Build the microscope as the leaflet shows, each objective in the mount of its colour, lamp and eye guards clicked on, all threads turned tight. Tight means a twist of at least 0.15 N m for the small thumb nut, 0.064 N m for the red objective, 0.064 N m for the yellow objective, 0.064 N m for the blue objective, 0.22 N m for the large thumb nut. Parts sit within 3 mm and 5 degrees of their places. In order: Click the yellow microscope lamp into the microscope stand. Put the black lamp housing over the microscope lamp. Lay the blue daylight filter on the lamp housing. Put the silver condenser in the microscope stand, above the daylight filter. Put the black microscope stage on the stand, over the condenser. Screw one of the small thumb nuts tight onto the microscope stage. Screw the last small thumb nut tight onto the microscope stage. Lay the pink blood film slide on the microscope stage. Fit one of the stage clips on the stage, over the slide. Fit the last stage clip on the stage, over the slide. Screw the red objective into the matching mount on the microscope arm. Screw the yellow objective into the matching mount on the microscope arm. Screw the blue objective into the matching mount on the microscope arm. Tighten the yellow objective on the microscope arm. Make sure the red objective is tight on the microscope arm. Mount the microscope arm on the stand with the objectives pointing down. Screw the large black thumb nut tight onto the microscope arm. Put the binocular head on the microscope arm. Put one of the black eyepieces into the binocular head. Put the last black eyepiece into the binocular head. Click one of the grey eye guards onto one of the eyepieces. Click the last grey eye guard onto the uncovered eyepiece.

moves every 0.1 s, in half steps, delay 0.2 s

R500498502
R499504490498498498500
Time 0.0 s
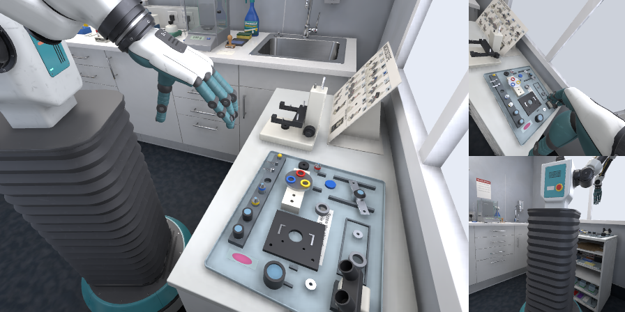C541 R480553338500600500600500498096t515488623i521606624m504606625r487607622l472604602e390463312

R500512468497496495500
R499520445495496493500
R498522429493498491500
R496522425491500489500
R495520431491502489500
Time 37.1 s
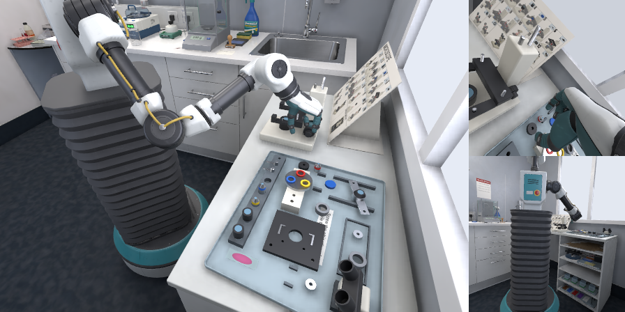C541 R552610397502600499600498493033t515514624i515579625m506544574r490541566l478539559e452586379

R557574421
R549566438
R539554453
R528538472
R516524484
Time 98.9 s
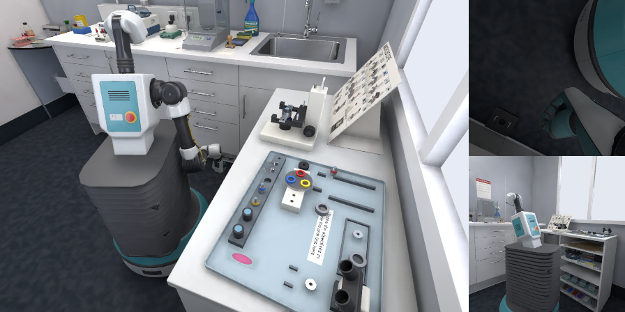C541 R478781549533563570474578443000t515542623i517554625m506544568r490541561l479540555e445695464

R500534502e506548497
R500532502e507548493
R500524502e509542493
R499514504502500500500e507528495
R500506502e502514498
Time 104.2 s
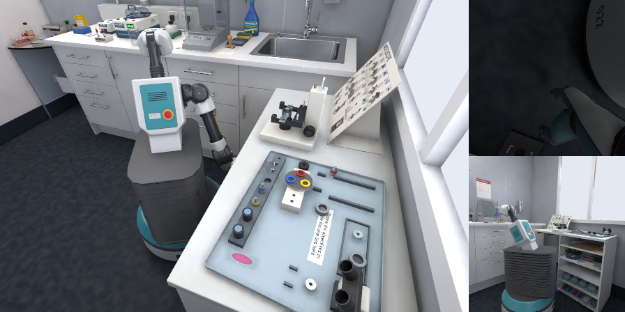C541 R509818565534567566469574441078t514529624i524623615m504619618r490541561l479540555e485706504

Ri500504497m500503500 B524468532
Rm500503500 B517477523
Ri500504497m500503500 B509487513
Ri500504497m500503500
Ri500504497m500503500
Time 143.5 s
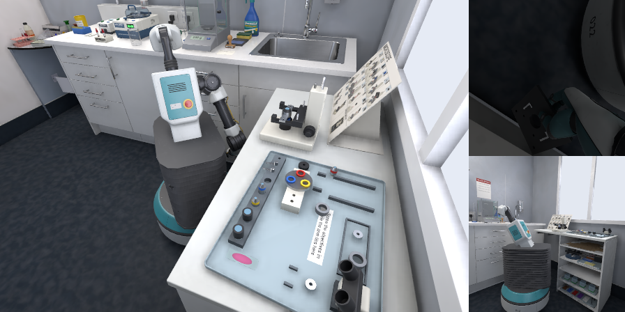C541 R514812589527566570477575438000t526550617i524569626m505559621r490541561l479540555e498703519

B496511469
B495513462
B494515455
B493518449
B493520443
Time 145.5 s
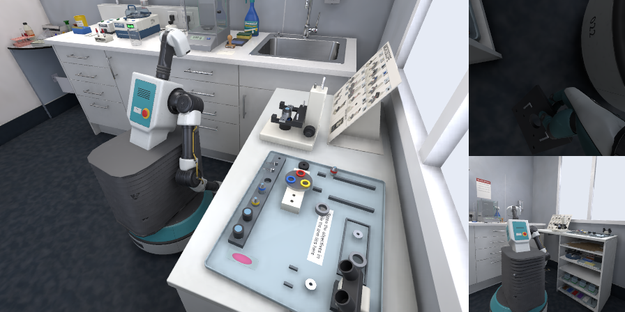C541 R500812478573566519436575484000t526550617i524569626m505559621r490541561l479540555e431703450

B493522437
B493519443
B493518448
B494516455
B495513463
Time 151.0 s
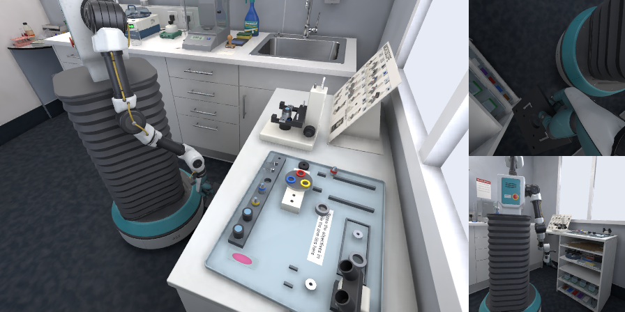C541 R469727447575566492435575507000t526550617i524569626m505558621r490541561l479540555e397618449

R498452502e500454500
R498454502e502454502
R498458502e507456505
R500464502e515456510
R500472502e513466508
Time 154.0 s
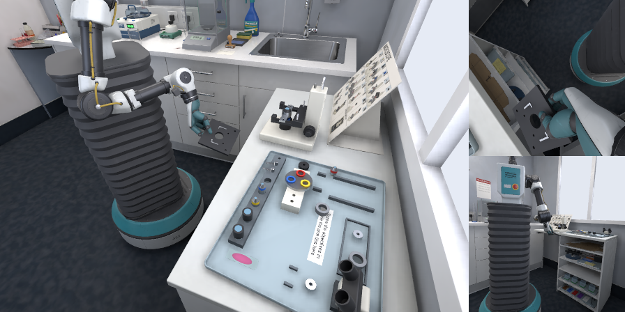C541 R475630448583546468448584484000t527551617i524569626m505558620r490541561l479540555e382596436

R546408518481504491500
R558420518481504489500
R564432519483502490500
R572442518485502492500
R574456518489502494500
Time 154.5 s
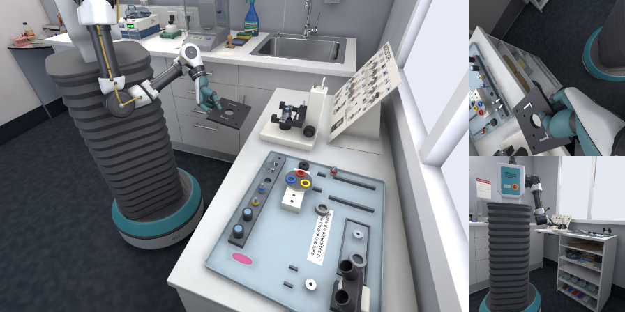C541 R488608451585534460453584473000t527551617i524569626m505558620r490541561l479540555e397601449

R580468517491502495500
R578478517491502495500
R577484514493502495500
R575488516493500495500
R573488514493500495500
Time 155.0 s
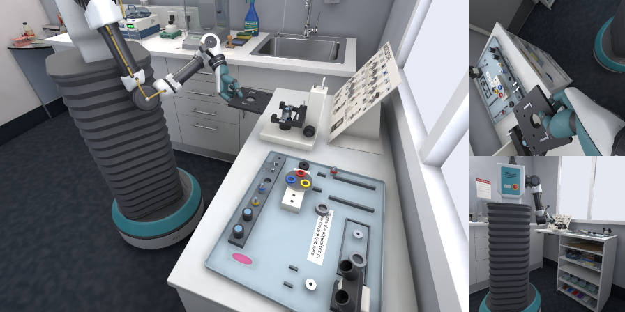C541 R508601455585527455456583466000t527551617i524569626m505558620r490541561l479540555e416600459

R571490514
R565490513494500497500
R555490511494500497500
R541490510
R525492505498500498500
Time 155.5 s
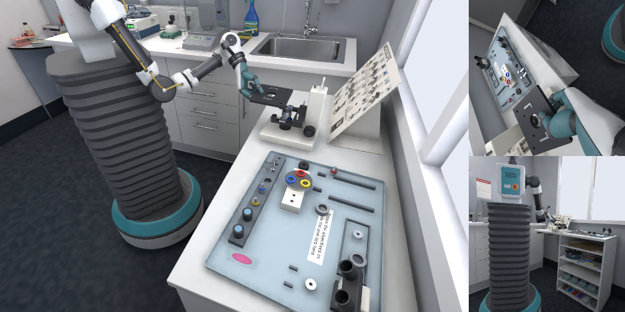C541 R526600458586523454458582462000t527551617i524569626m505558620r490541561l479540555e430596466

R512494504
hold
hold
hold
hold
hold
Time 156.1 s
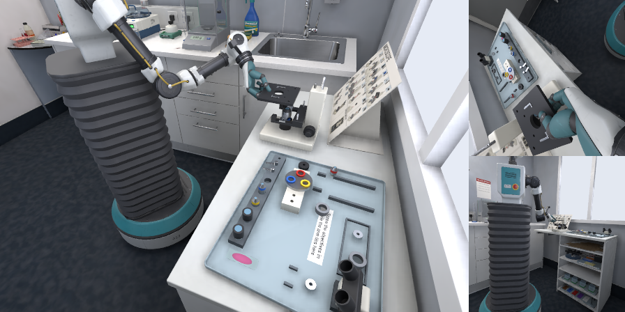C541 R530599458586522453458582462000t527551617i524569626m505558620r490541561l479540555e433594468

R496494501
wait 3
R505496491498502498500
R517500482496502497500
R525502477496502497500
R525504477498502500500
R523506477498504500500
R519508480
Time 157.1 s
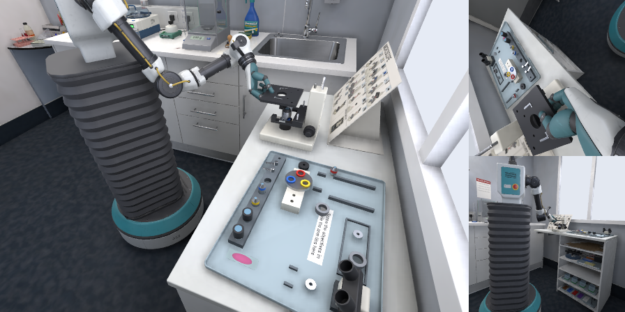C541 R534600455585521452458582461000t527551617i524569626m505558620r490541561l479540555e436592466

R512512489498502498500
R505514495
hold
R496500499
hold
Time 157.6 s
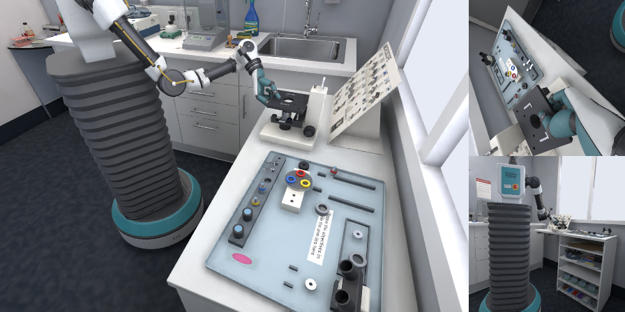C541 R538604451584520450458582461000t527551617i524569626m505558620r490541561l479540555e438591465

hold
hold
R498498502498500500500
R500504502
R498508502
R498508502
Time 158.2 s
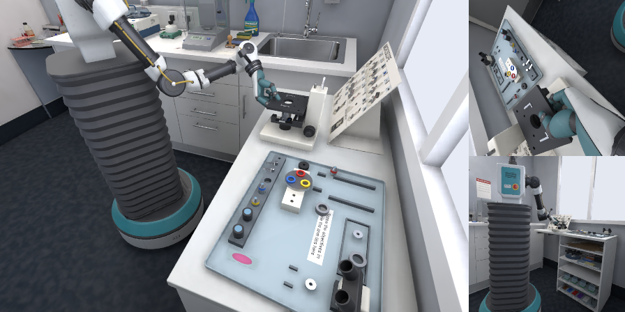C541 R538605451584520450458582461000t527551617i524569626m505558620r490541561l479540555e438591465

R496504501
hold
hold
R498500502
R498506500
R496508499
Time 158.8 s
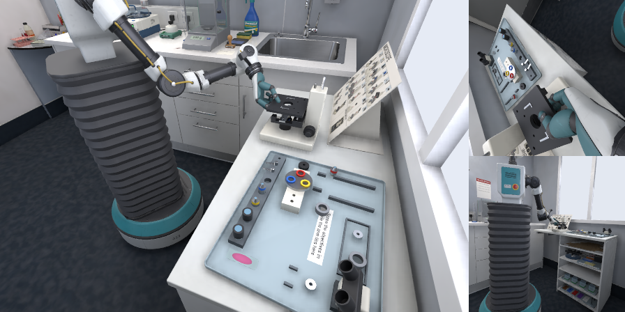C541 R538607451584520450458581461000t527551617i524569626m505558620r490541561l479540555e437592465

R496510499500500500500
R496510501
R496508501
hold
hold
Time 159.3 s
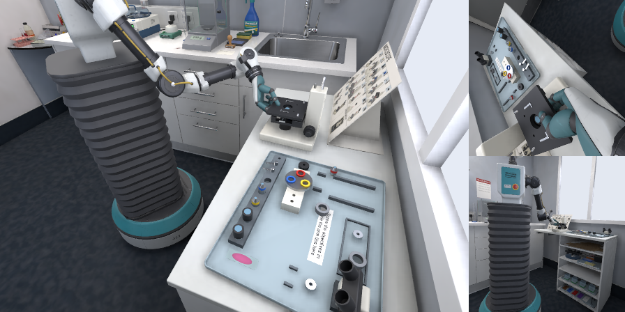C541 R538611451584520450457581461000t527551617i524569626m505558620r490541561l479540555e436592466

R498496502
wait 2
Rt494505495i501513500m501512499
Rt488472503i499517500m501512498
Rt489468504i498517499m501511497
Rt492468505i498515498m501513498
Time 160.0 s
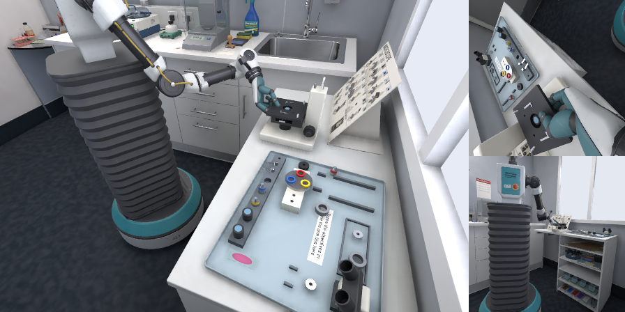C541 R538611451584520450458582461009t523548616i524578626m506566619r490541561l479540555e437592466

R498498500502500500500t496484502i499502499m499512504
Rt497498502i499497500m498506505
R498496500500500500500t498504503i499494501m498499505
Rt498504502i499496500m499498504
hold
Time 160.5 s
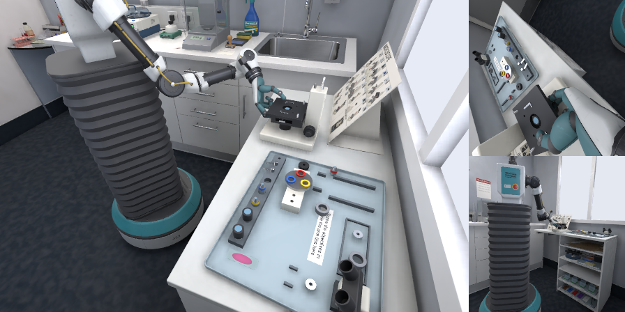C541 R538611451584521450457582461048t513519623i522585625m504578622r490541561l479540555e437592465

hold
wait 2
R481496509
R461496517
R448496523
R442496526
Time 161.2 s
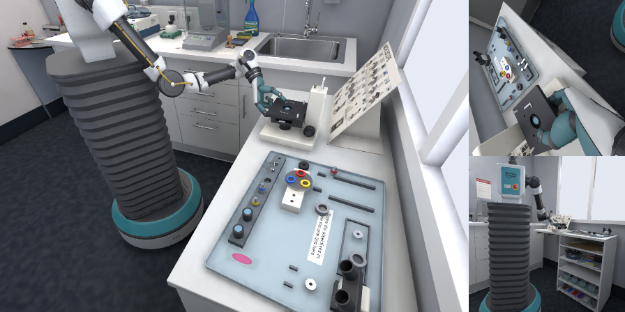C541 R536611452584520450457582461044t512521624i521583625m504578625r490541561l479540555e434593466

R437496530
R435494530
R434484525
R437474522
R449472515
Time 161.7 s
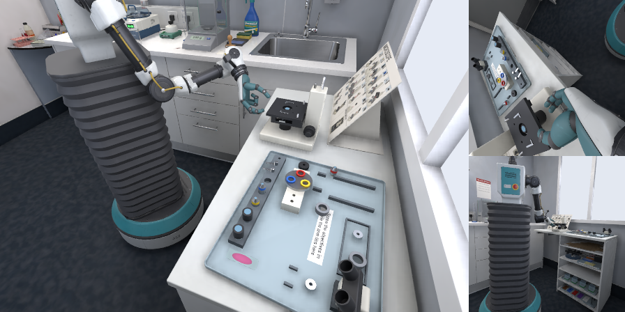C541 R521611459584521450457582461044t512521624i521583625m504578625r490541561l479540555e422599468

R462478511
R479486507
hold
hold
hold
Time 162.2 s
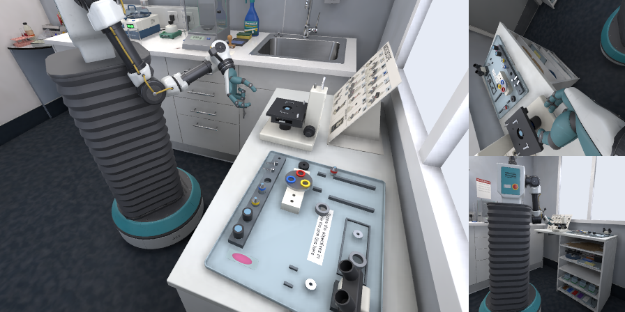C541 R511606462584521450457582461044t512521624i521583625m504578625r490541561l479540555e416601470

hold
hold
R500496502
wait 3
Rt500497501i499502501m500493497
Rt501485502i498508501m501475481r500500502l500500502
Rt503477501i496516500m502469460l501498503
Rt503475499i495516498m501477457l500498503
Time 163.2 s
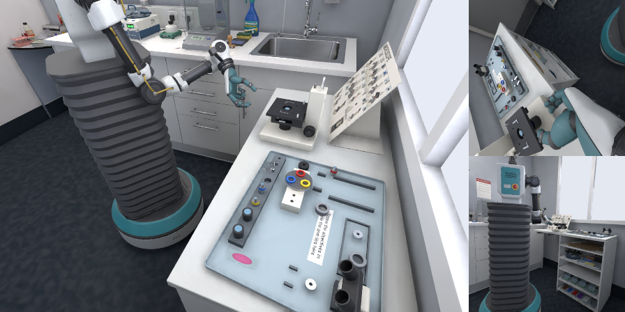C541 R512606462584520450457582461045t512517625i520586626m505567620r490541561l479540555e416600470

Ri496511498m501491471r500500502l500499503
Rt501488498i498506499r500500502l500500502
Ri499504499m500499495r500500502
Rt500496499r500500502
hold
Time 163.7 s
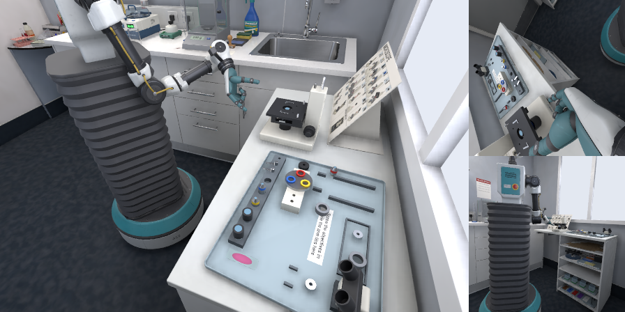C541 R512606462584520450457582461071t515489623i515604624m506544575r490541565l478539559e416600470

Ri500501500
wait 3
R500492502
R500478502e500482498
R498462502e501464496
R498452502e499450496
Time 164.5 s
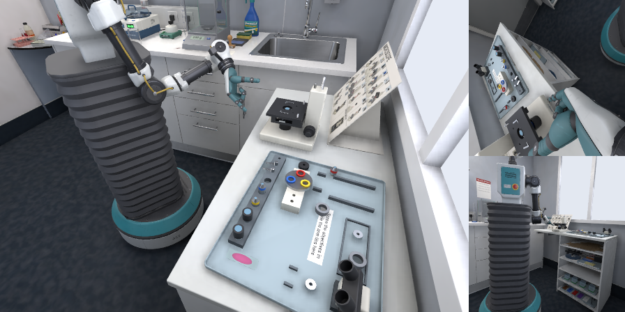C541 R512605462584521450457582461072t515488623i515606624m506544574r490541566l478539559e416600470

R498460502e497454495
R498476500e499470496
R498490500
hold
hold
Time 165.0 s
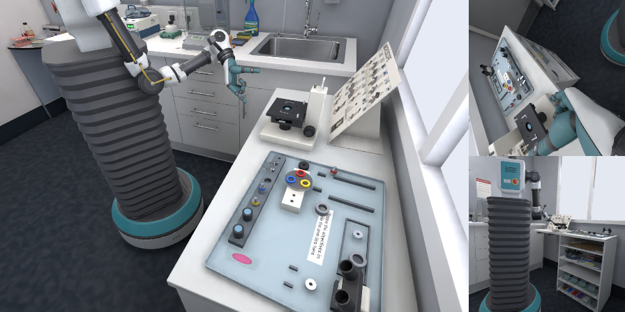C541 R512597462584520450457582461072t515488623i515606624m506544574r490541566l478539559e416591470

hold
hold
hold
B504496494
B511487484
B520477473
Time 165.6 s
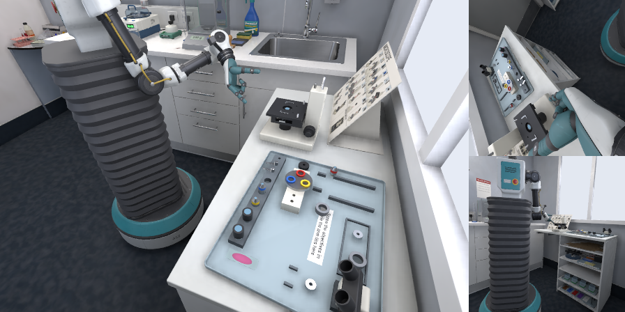C541 R512597462584520450457582461072t515488623i515606624m506544574r490541566l478539559e417591470

B527468463
B533460454
B538454447
B540452444
B540450442
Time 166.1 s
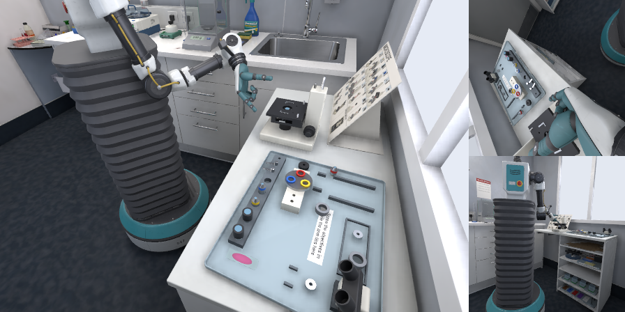C541 R525597437577520440453582467072t515488623i515606624m506544574r490541566l478539559e433591455

B538452443
B536456447
B531462455
B526469463
B518478474
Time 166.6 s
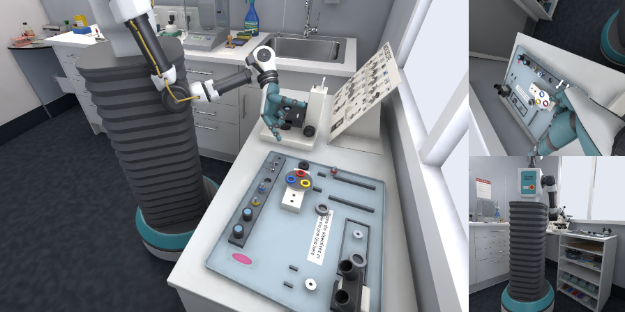C541 R538597393563521425447582478072t515488623i515606624m506544574r490541566l478539559e451591431

B509489487
hold
hold
hold
hold
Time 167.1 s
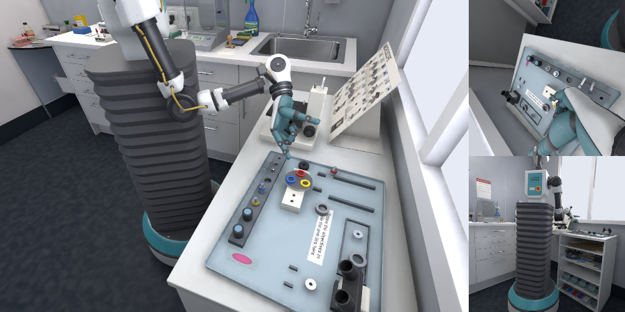C541 R539597379558520421445582481072t515488623i515606624m506544574r490541566l478539559e454591425

hold
hold
hold
hold
hold
